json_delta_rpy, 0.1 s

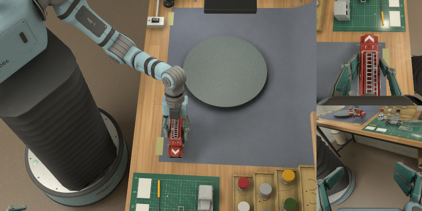R 418 -311 828, 28 76 -59, 92 -38 -5, 120. L 524 246 833, 29 -31 -91, -74 -68 0, 54. Camera 1015 -141 2210, -39 27 -88, 69 72 -9

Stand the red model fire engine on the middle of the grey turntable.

{"left": {"position": {"x": -1.7, "y": 10.9, "z": 4.9}, "rotation": {"roll": -0.3, "pitch": 0.3, "yaw": 2.0}, "grip": 0.37}}
